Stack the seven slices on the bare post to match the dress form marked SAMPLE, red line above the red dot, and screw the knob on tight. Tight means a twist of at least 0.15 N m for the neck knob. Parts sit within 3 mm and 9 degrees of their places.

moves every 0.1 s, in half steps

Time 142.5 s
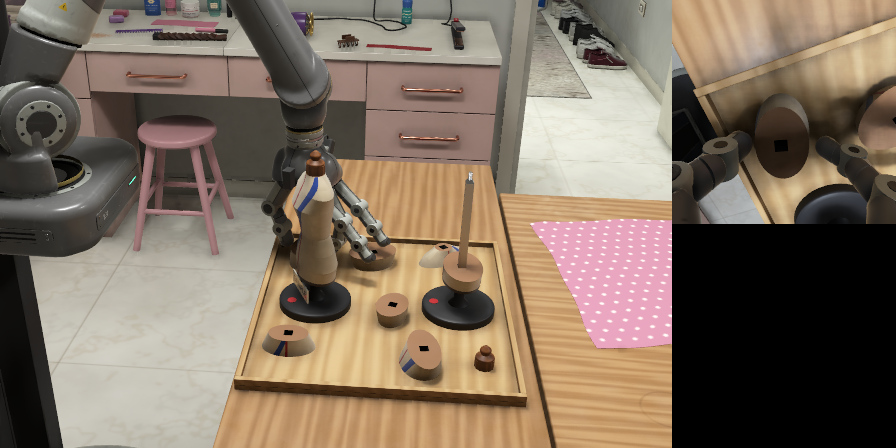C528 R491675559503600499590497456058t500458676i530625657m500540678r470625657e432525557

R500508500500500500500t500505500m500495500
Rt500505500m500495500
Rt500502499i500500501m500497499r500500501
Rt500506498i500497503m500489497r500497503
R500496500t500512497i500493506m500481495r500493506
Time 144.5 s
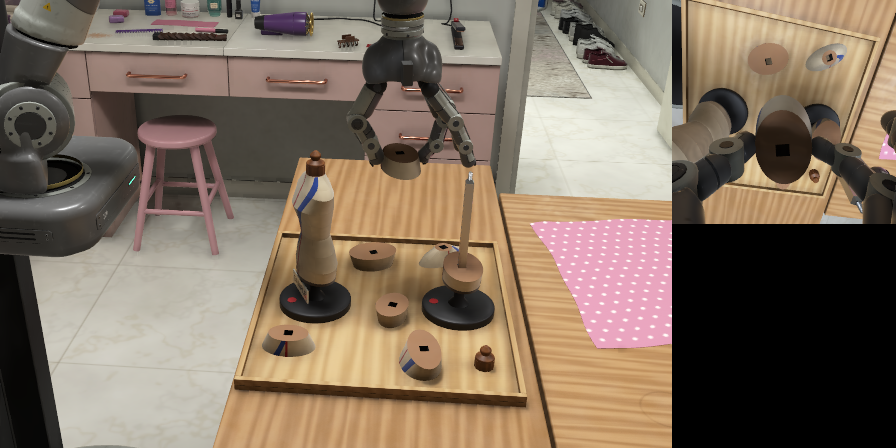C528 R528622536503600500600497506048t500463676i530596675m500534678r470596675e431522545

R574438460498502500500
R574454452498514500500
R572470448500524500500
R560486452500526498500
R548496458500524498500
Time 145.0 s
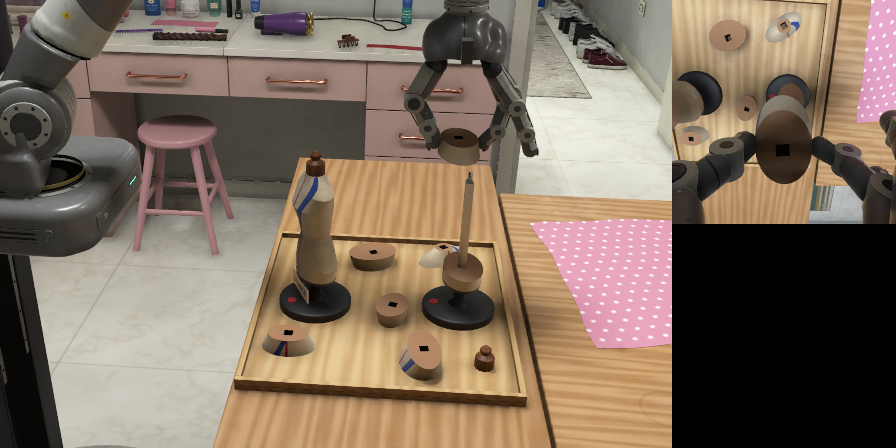C528 R547613523503600499599497490048t500463676i530596676m500534678r470596676e447531543

R532500470502520498500
R520502480502514498500
R510500490500508498500
hold
R500500500
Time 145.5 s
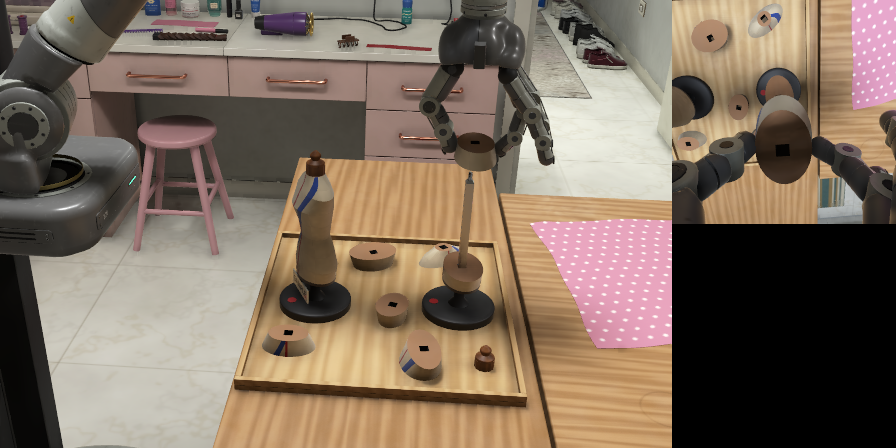C528 R551613520504600499598496480048t500463676i530596676m500534678r470596676e452535541

hold
hold
R498512500500498502500
R496524500498496502500
R498528500
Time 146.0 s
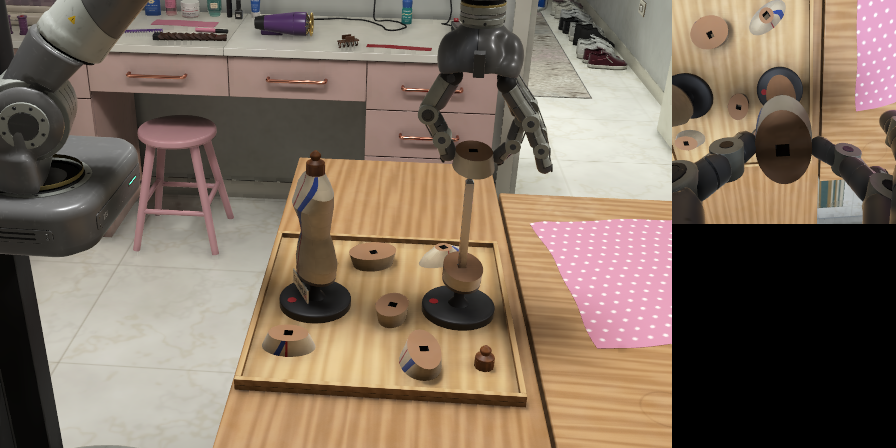C528 R550617520503600499598497482048t500463676i530596676m500534678r470596676e452535541

R498526500
R498526498
R500526500
R500528500
R500528500
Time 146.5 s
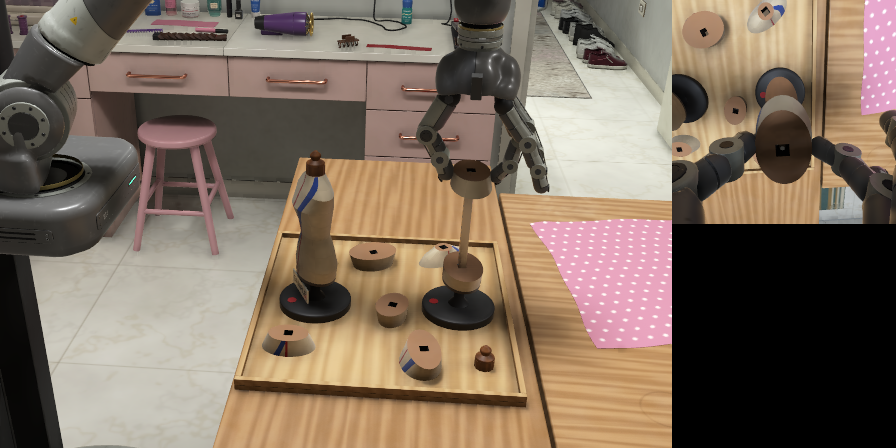C528 R550624519503600499598497482048t500463676i530596676m500534678r470596676e453536542

R500530500494500502500
R500534502488500502500
R500542504478500504500
R500546504468500506500
R502552506464502506500
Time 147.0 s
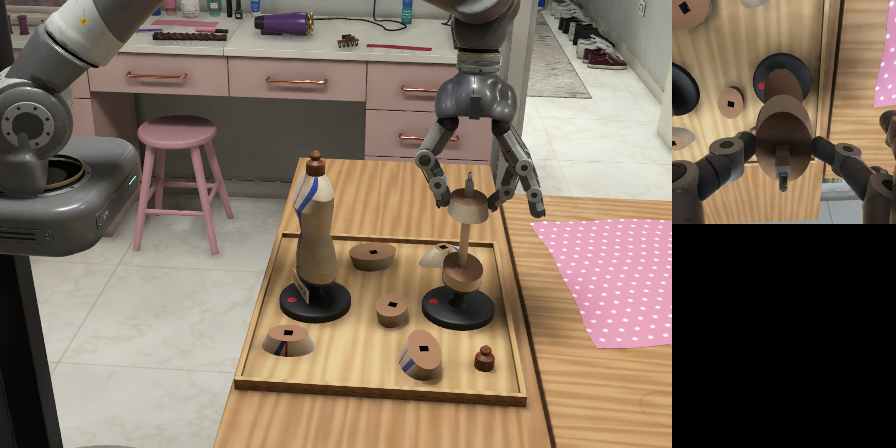C528 R550635520499598479598498482048t500463676i530596676m500534678r470596676e457540549

R502554506464502506500
R500554504466500506500e522544564
R500556506468500504500
R500558504474500504500
R500558502480500504500
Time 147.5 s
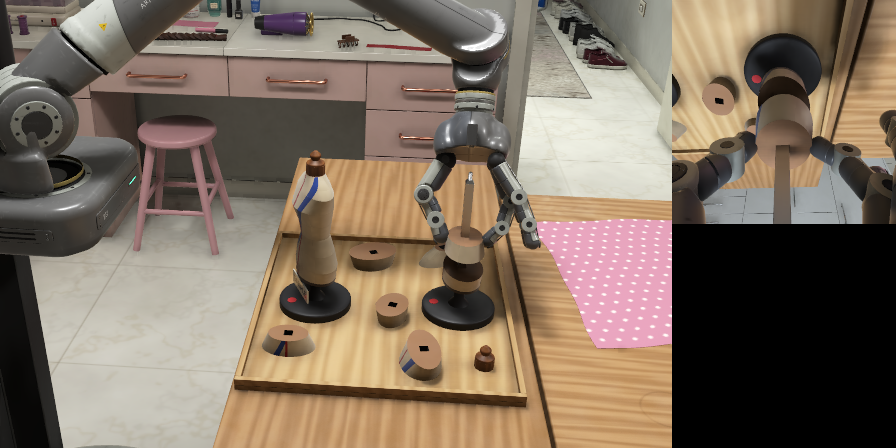C528 R550651521494588453598497482047t500464676i530596676m500534678r470596676e463552564

R500542500
R500522500
R500512500
R500512500
R500508500i500499500m500480495r500499500
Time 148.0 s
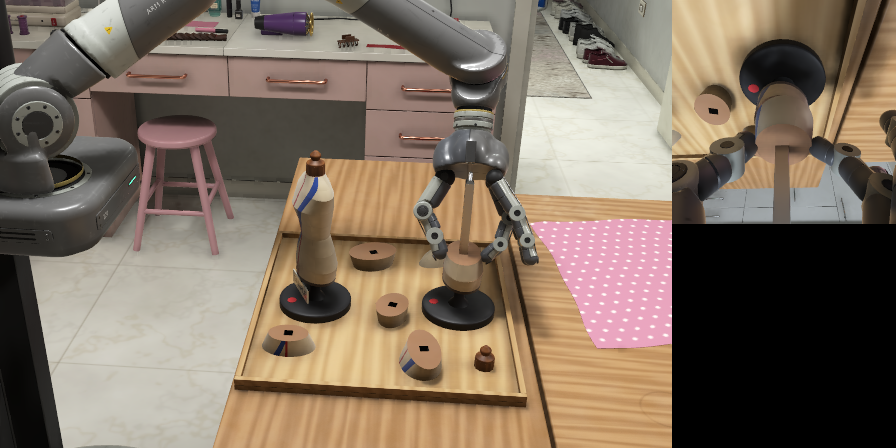C528 R550656521494587450598497482046t500464676i530596676m500534677r470596676e465556567

hold
R500506500
hold
Rt500510498m500485497
R500504500t500503499m500495499
R500504502t500499500m500501500
Rt500498500m500502500
Rt500497500m500503500
Rt500496500m500503500
